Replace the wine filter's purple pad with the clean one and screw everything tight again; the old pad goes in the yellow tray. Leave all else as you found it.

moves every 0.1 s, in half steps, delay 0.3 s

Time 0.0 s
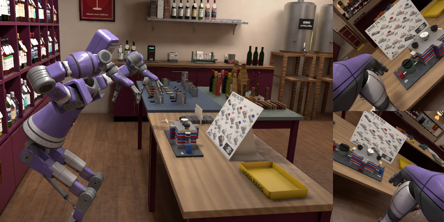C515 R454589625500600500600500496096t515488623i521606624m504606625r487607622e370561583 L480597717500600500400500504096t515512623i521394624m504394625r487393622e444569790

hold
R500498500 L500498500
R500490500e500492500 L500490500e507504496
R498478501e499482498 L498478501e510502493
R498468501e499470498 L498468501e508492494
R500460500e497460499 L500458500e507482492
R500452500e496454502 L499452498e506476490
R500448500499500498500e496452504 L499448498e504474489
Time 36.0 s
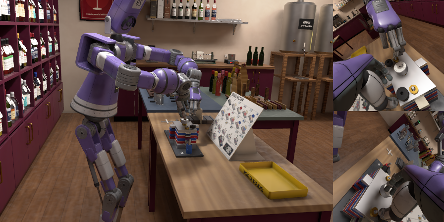C515 R522611648534594504486501599039t515520624i524574625m506574625r490541566e456554576 L539614676489599499485500599040t515481624i524426625m506426625r490460566e515549766

R446520514506500468500 L530502480498500514500
R449534514505498466500 L523514479497500517500
R454540516504498464500 L521520476497500517500
R457554517505500466500 L519532475498500514500
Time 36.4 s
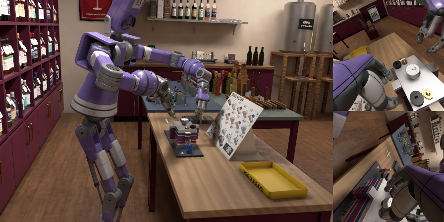C515 R509612650556582508486500599039t515520624i524574625m506574625r490541566e440555570 L547613672478597497485500599040t515481624i524426625m506426625r490460566e517552758

R462558519505500466500 L514534475497500513500
R471552517504498471500 L510530479499500512500
R477544512503498479500 L505524484500500509500
R489526505501500488500 L502512490
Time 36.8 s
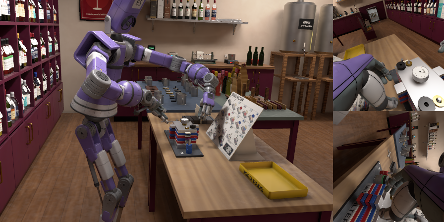C515 R501622654575566511485500599039t515520624i524574625m506574625r490541566e428564570 L550619667467594495485500599040t515481624i524426625m506426625r490460566e518558747

L501506497
R500500500499500498500
hold
hold
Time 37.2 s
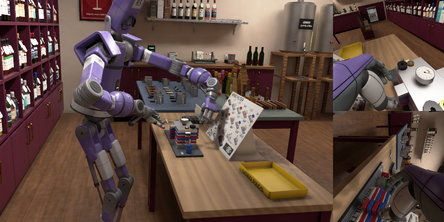C515 R498628656581558513485500599039t515520624i524574625m506574625r490541566e422571572 L551622664463593495485500599040t515481624i524426625m506426625r490460566e518560742

hold
Lt500503501i499495502m500504498
Lt500513501i497485502m499517487
Lt500523500i495475500m499529467
Lt500527498i494475497m500524458
Li494484497m501512465
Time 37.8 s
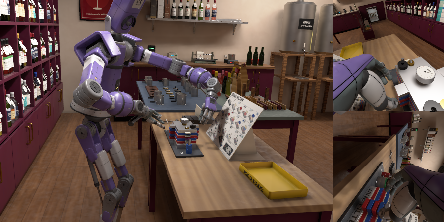C515 R498628656581557512485500599039t515520624i524574625m506574625r490541566e421571572 L551622664463593495485500599044t515485625i523420627m506432621r490460566e518560742

Lm501502485
Lm500501494
Lm500500497
hold
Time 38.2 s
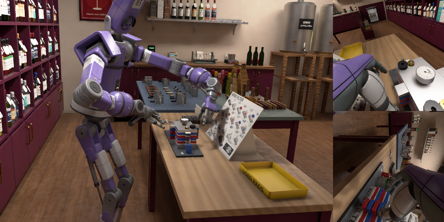C515 R498628656581557512485500599039t515520624i524574625m506574625r490541566e421571572 L551622664463593495485500599070t515511623i516396624m506456577r490460566e518560742

Li500498499
hold
Rt499496501i499505501m499496498
Rt499487502i497515502m499483488
Rt499476500i495525500m499471468
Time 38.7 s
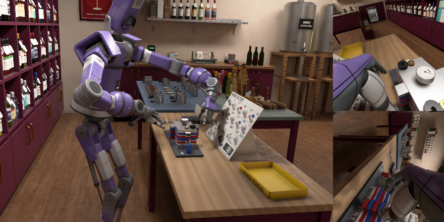C515 R498628656581557512485500599039t515520624i524574625m506574625r490541566e421571572 L551622664463593495485500599070t515512623i515397625m506456575r490460566e518560742

Rt500474498i494525497m500476458
Rt501481497i494516496m501488465
Rm501498481
hold
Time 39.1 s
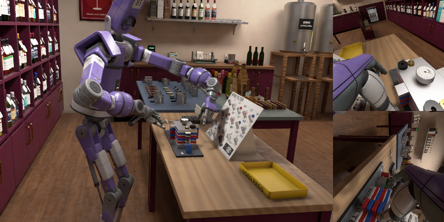C515 R498628656581557512485500599054t514502626i520594627m505549602r490541566e421571572 L551622664463593495485500599069t515512623i515399625m506456575r490460566e518560742

Rm500500497
Rt500499500m500500499
hold
hold
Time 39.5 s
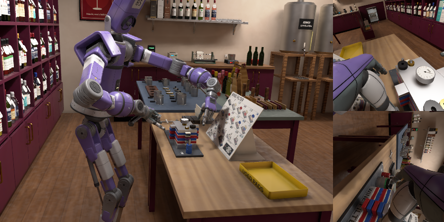C515 R498628656581557512485500599071t515488623i515605623m506544575r490541566e421571572 L551622664463593495485500599069t515512623i515399625m506456575r490460566e518560742

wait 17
R505504502t500503501i500491502 L497506499t501493501i500502500
R510508502t500508501i500485502 L496510497t501488501i500507500
R514510502t500511501i500482501 L495514498t500485501i500510500
R514510502t500511500i500486500 L495516498t500487500
R514510502t500512500i500488500 L493518499t500488500i500509499
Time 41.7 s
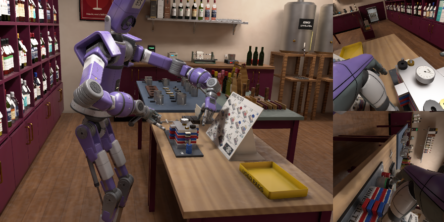C515 R498628656581557513485500599068t515489623i515600625m506544574r490541566e422571572 L551623664463593495485500599064t515508624i515402626m506456575r490460566e518561742

R514510502t500513500i500494500 L493518499t500487500i500511500
R515510504t500514500i500494500 L493516499t500494500i500512500
R515512504t500502500i500499500 L492518497498498501500t500497500i500505500
R514510502t500503500i500493500m500500499 L492518497t500498500i500504500
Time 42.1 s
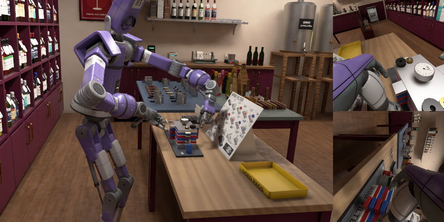C515 R501630656581557513485500599043t515504624i515581625m506544574r490541566e424573573 L549626664463593495485500599041t515491624i515413625m506456575r490460566e517562742

R516510501t499500500i500498500m501500500 L493518499
R517510503t500504500m501500500 L495516498t500497500
R515512504t500505500m500500501 L495516498t500497500i500505500m500500499
R514512502t500503500i500497500m499500500 L493518499t500499500i500501500m500500499e500502500
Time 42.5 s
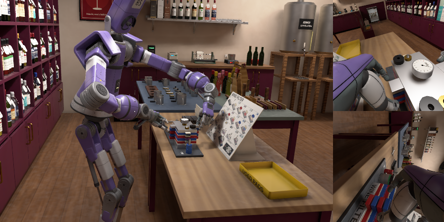C515 R505633657581557512485500599032t515512624i515575625m506544574r490541566e428574574 L548630664463593494484500599030t515485624i515423625m506456575r490460566e516565742

R514510502t500508499i500490499m499500498r500500499 L493518499t500499500m500501500
R513508503t500502500i500499500m500500499r500500501 L495514498m500500501
R510506502i500504500m500500501 L496510500
R507506501 L496508500
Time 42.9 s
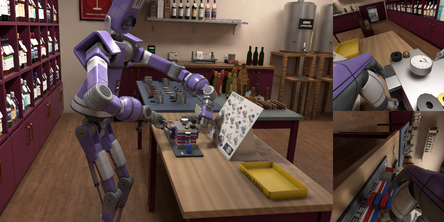C515 R508635658581557513485500599026t515517624i515573625m506544574r490541565e432576576 L546634663463593494484500599027t515483624i515425626m506457574r490460566e516566741

R504504500t500499500m500500501 L498506501
R503502501t500499500
L500502500
hold
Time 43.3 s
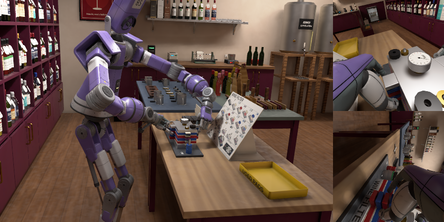C515 R510636658581557512485500599027t515518624i515576625m506543575r490541566e433576576 L546636663463593494484500599027t515483624i515424626m506456575r490460566e516567741

Rt500503500i500498500 Lt500497500i500503500
Rt500509500i500493500 Lt500491500i500509500
Rt500512500i500489500 Lt500488500i500512500
Rt500511500i500489500 Lt500492500i500509500
Rt500501500i500499500 Lt500495499i500506499m500500499
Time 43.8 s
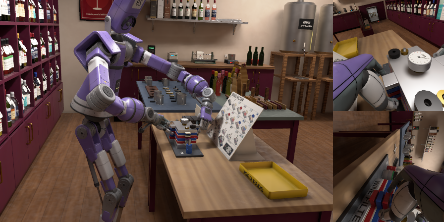C515 R510636658581557512485500599027t515518624i515576625m506543575r490541566e433576576 L546636663463593494484500599027t515482624i515425626m506456575r490460566e516568741

R500500500t501505498i501496498m500500498r500500498 Lt500490497i501511497m500500497r500500497
Rt501512496i501490497m500500497r500500497 Lt501483495i502516495
Rt502515495i502486496m500500497 Lm500500497r500500497
Rt501514496m500500497r500500497 Lt502482495i503517494m500500497r500500497
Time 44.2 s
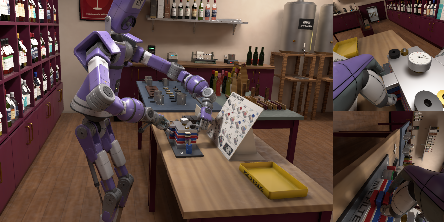C515 R510636658581557512485500599014t515527625i515568625m506543574r490541566e433576576 L546636663463593494484500599013t515473625i515434626m506456574r490460566e516567741

Rt501515496i502486496m500500497r500500497 Lm500500497
Rm500500497 Lm500500497r500500497
Rm500500497r500500497
Rm500500497 Lt501483495i502517495m500500497r500499497
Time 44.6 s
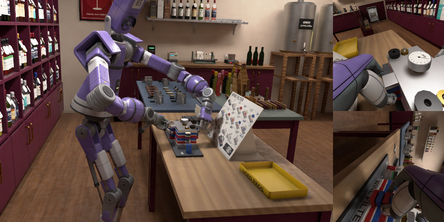C515 R510636658581557512485500599012t515528624i516566625m506544571r490541563e433576576 L546636663463593494484500599012t515472624i515435625m506456570r490459562e516568741

hold
R500498500m500500497r500501497 L500496500m500500497r500499498
R500496500 L500494500
R498492501 L500492500m500499497r500499498
R498488501502500499500m500501498r500501499 L500488500
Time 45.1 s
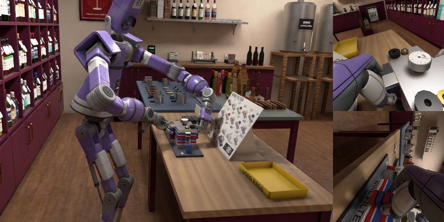C515 R510636658581557512485500599012t515528624i516566625m506544566r490541559e433576576 L546636663463593494484500599012t515472624i515435625m506456566r490459558e516567741

R498484501 L500484500
R500486500 L500484500
R497488499 L500486500
R497492499
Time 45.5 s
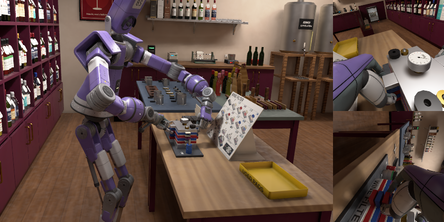C515 R510635658581557513485500599012t516529624i516566625m506544563r490542556e433575576 L546635663463593494484500599012t515472624i515435625m506455563r490458556e516567742

hold
hold
R498482501 L501480502
R498464501 L501462502
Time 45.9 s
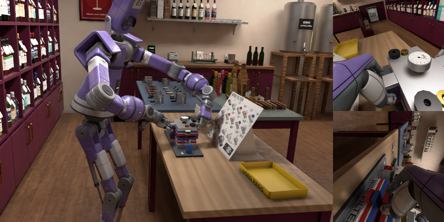C515 R510633658581557513485500599012t516529624i516566625m506545563r490542556e433575575 L545633663463593494484500599012t515472624i515435625m506455563r490457556e516566743

R498452501 L502452499
R497456499 L500456500
R499456498 L500454500
R497458504 L500454504
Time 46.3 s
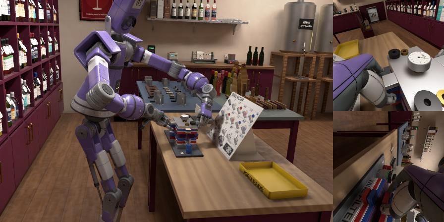C515 R510629658581557513485500599012t516529624i516566625m506545563r490542556e433572574 L546628663463593494484500599012t515472624i515435625m506455563r490457556e517563745

R495458521 L497458517e504472525
R494462537 L495462538e499472543
R489472557500496500500 L490472565500496500500e490478570
R486484574500492500500 L486484588500492500500e479484591
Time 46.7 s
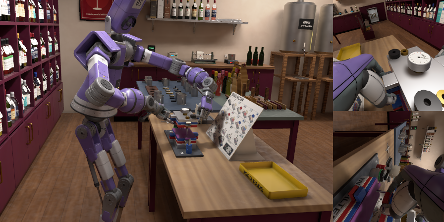C515 R510620658581557513485500599012t516528624i516566625m506545563r490542556e433569573 L545619664463593494484500599012t515472624i515435625m506455563r490457556e518558748

R485492581500488500500 L483492600500488500500e467488599
R483494582500486500500 L482494603500486500500e458488599
R482498581500484500500 L481498604501484502500e454486595
R481500577500484500500 L479500600501484502500e450486588
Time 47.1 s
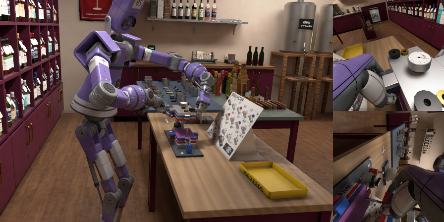C515 R508615671580557516481500598012t516529624i516566625m506545563r490542556e439576578 L543615678464593492480500598012t515472624i515435625m506455563r490457556e514555766

R481498579500484500500 L479498600500486500500e443484582
R481496579500486500500 L477496601500486500500e438484578
R481496579500486500500 L477498601499486503500e437482570
R481500579500486500500 L476500599499486503500e434482565
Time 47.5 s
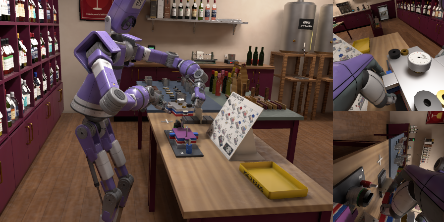C515 R505615687578557524471500596012t516529624i516566625m506545563r490542556e447582585 L539615697464593489470500596012t515472624i515435625m506455563r490457556e506552781

R482496581502484499500 L478496603500486500500e429476560
R483500578500484500500 L475500602500486500500
R484496580500484500500 L477496601500484500500
R484498580500486500500 L477500601501486502500
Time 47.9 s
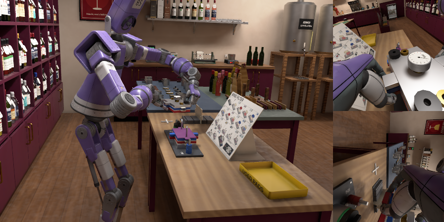C515 R501615706575557533460500592012t516529624i516566625m506545563r490542556e458589599 L534615720466593484459501591012t515472624i515435625m506455563r490457556e488548799

R483502582500488500500 L478502598501488502500
R483508582500490500500 L477508597501490502500
R482516581501492502500 L478516594500492500500
R484524580501492502500 L480522593500492500500
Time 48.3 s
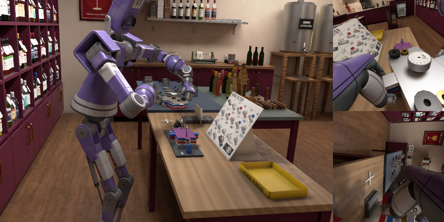C515 R498615724571557541450500587012t516529624i516566625m506545563r490542556e466592613 L529615741468593481450501587012t515472624i515435625m506455563r490457556e474542807

R486530579500492500500 L482530589500492500500
R487538576500492500500 L483536587500492500500
R489548566502492499500 L482548581501492502500
R489560559502490499500e488520555 L485558572503492501500
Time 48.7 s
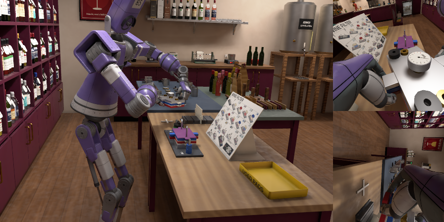C515 R494620741568558545445500583012t516529624i516566625m506545563r490542556e469595629 L524619761469593478444501583012t515472624i515435625m506455563r490457556e466539811

R493572544500492500500e469530549 L489570555502494499500
R496576531500494500500e460532540 L493574539502494499500
R497562517e464524527 L496560522
R498546505e476518514 L498542510
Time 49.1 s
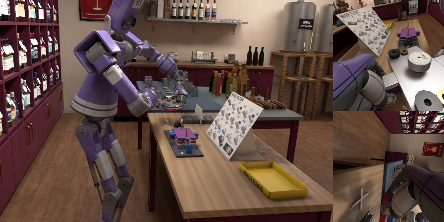C515 R492631756565557550439500580012t516529624i516566625m506545563r490542556e466599642 L521631777470593477439500580012t515472624i515435625m506455563r490457556e468541810

R499534498e483512506 L499530503
R498534496501498502500e486510507 L499532503502498499500
R497534499e484510508 L499534503500498500500
R497534499500500500500e485508510 L501532502
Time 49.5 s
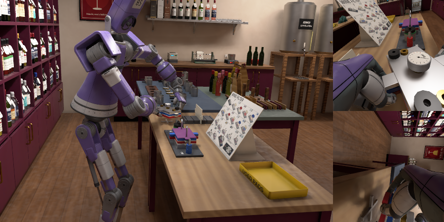C515 R492643759564557551438500578012t516529624i516566625m506545563r490542556e461603646 L520643782471593477438500578012t515472624i515435625m506455563r490457556e472547808

R497524499e490506507 L500522500
R499514498e497502504 L500510500
R498508496t499515496i501485496r500501499 L500506500
R499504498 L500502500
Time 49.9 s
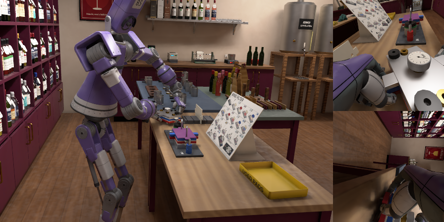C515 R492651759564557551437500578012t516529624i516566625m506545563r490542556e458605648 L520651782471593476437500578012t515472624i515435625m506455563r490457556e474552806

hold
L500498500
hold
hold
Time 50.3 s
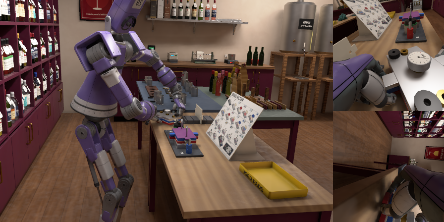C515 R492653759564557551437500578012t515528624i515566625m506545563r490543555e458605648 L520652782471593476437500578012t515472624i515435625m506455563r490457556e474553806

R499500498t500510497i502490497 L500500500t501489497i502512497
Rt500502500i500498500 Lt500497499i500503499
Rt500499500i500501500 Lt500501500i500499500
Rt500499500i500501500 Lt500501500i500498500
Rt500498500i500502500 Lt500502500i500498500
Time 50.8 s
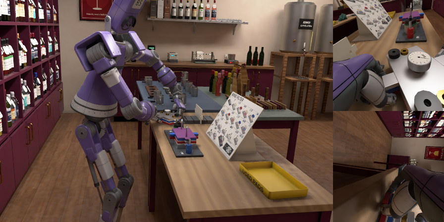C515 R492653759564557551437500578014t515527624i515567625m506545563r490543555e458605648 L520653782471593476437500578014t515473624i515434626m506455563r490457556e475554806

Rt500498500i500502500 Lt500502500i500498500
Rt500492500i500507500m500499503r500499503 Lt500506500i500494500m500501503r500501503
Rt500492500m500499506r500499505 Lt500508500i500492500m500501506r500501505
Rr500499505 Lt500506500r500503506
Rm500500506r500499505 Lm500500506r500501506
Rm500500506r500499505 Lm500500506r500501505
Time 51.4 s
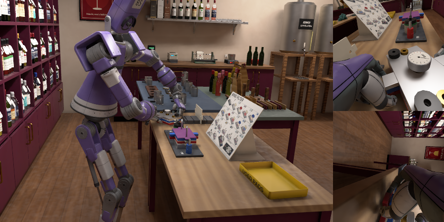C515 R492653759564557551438500578024t515520624i515574625m506544566r490542558e458605648 L520653782471593476437500578023t515479624i515427626m506456566r490458558e475554806

Rr500499504
Rr500499503 L500498500r500500502
R496498497 L500494500
R492492493i499501500 L504488503
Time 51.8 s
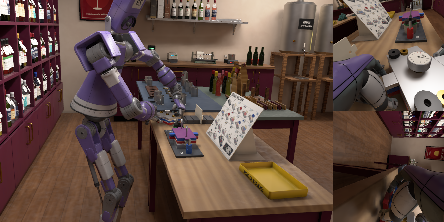C515 R492653759564557551438500578027t515518624i515575625m506543573r490541564e458605648 L520653782471593476437500578027t515482624i515424626m506456573r490460565e475554806

R483484488 L507476505
R472474480i500501500 L513460509
R459464467 L519440515
R454454458501504502500t500501500i500499500 L520428512t500499500i500502500
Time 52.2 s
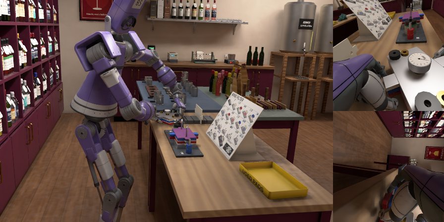C515 R490651758564557551438500578027t515518624i515576625m506543574r490540566e456606646 L520650782471593476437500578027t515482624i515424626m506456574r490460566e474552806

R469448455504514507500t501506499i501494499 L513430498504498498500t501494499i501507499
R489448456505524513500t500502500i500498500 L504438480507496496500t500499500i500501500
R499448453506530517500t500506500i500495500 L499442471509494496500i500499500
R500452451507532519500t500498501i500501501 L498444470509494496500t500501500i500498500
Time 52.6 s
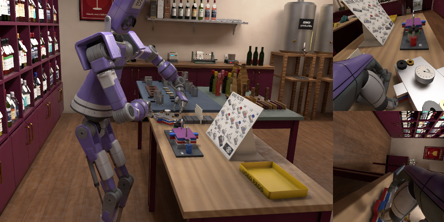C515 R482642750565558549441498581025t515519624i515575625m506543574r490540566e446610637 L524636784472593477437500577025t515481624i515426625m506456574r490460566e470545809

R500454446505532520500t500498500i500501500 L497446463510494497500
R499458445505532518500 L497452459510494497500
R500464442506532517500e431506492 L498464452510492497500
R501470439507532519500e432504489 L498474447509488496500e491470500
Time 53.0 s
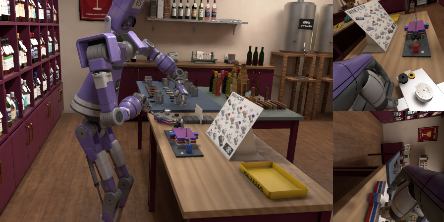C515 R482632739566566537461487591023t515521625i515573625m506543574r490540566e432614633 L524625778475595483433496574024t515480624i515426625m506456574r490460566e463535811

R504474433507532519500 L496484444509482496500
R511478428509530518500e459496471 L496490444507478496500
R516478420508530516500e469492464 L499492440505478497500
R521478418508532516500 L500494437505478497500
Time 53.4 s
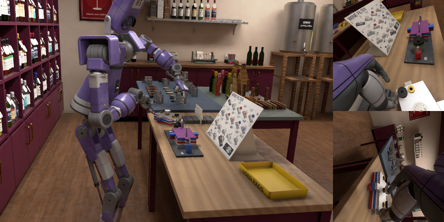C515 R482626725563573526486479597024t515519624i515574625m506543574r490540566e419615630 L523619767479597489427492568024t515480624i515426625m506456574r490460566e461528812

R527480412509532518500 L500494433505478497500
R531482410509530518500 L500494433505480497500
R536482406507532519500e499486453 L500496433505478497500
R539482404507532519500e504486455 L501496435507478496500
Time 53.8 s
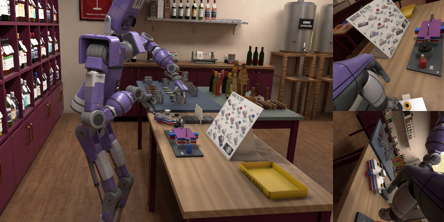C515 R486621707558580517510472595025t515519624i515574625m506543574r490540566e413613622 L523617754483598490417491555024t515480624i515426625m506456574r490460566e463526811

R542484405509532518500 L503496436507480496500
R544484406509532518500 L503496436507480496500
R546486410507530519500 L503496436505480497500
R547488411507530519500 L503498434505480497500
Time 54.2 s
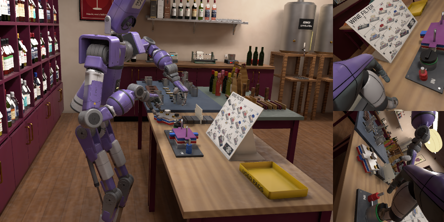C515 R494618686550586510536469588025t515519624i515574625m506543574r490540566e413610613 L523616740486599492410490542024t515480624i515426625m506456574r490460566e468536810

R547492416509532518500 L501498435505480497500
R549492419509532518500 L499498436507480496500
R547492425508530516500 L499498436507480496500
R546494432506530517500 L501500435506480499500e553582433
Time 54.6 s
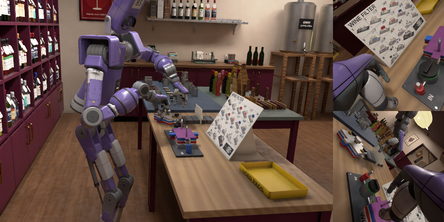C515 R504616668539592506559470575025t515519624i515574625m506543574r490540566e416607607 L524616726489599494404491528024t515480624i515426625m506456574r490460566e476553805

R545496439507532519500 L500500433505480497500e553574424
R543500447507532519500 L499502436504480496500
R542504454507530519500 L498508438500480496500
R543510456505530520500 L497512437497480495500
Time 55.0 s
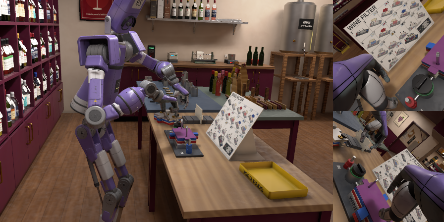C515 R513614653527596504578476558025t515519624i515574625m506543574r490540566e423606605 L524615712492600497401492513024t515480624i515426625m506456574r490460566e487571791

R545516460506530521500 L498516438496482493500
R546520463506530521500 L500518437496482493500
R546524468507530519500 L499522440496482496500
R545526469506528517500 L498522443496484496500
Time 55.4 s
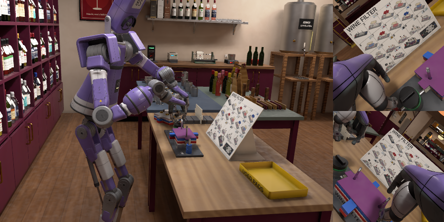C515 R522617643513599505591486538025t515519624i515574625m506543574r490540566e432606608 L524618699496600495400496499024t515480624i515426625m506456574r490460566e493583775

R536524478504522516500 L499520453497486495500e505522448
R527516487504516512500 L499514467497490495500
R513508494 L499506485
R504502498500504500500
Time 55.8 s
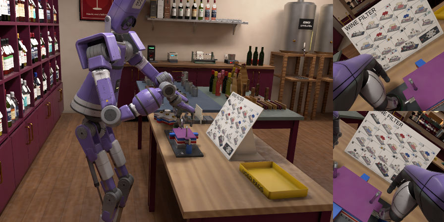C515 R530622637501600508598498519025t515519624i515574625m506543574r490540566e441605611 L524622687501600492401500487024t515480624i515426625m506456574r490460566e495591761

hold
L500500500
R500506500 L502506499
R498520501 L501520497
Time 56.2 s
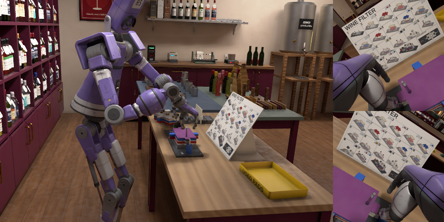C515 R532623636499600509599500515025t515519624i515574625m506543574r490540566e443605612 L524623685502600491401501485024t515480624i515426625m506456574r490460566e495592759

R496534502498498501500 L501534497501500502500
R497546504 L501546497
R500548504 L503548496498500501500
R500544504 L501544497
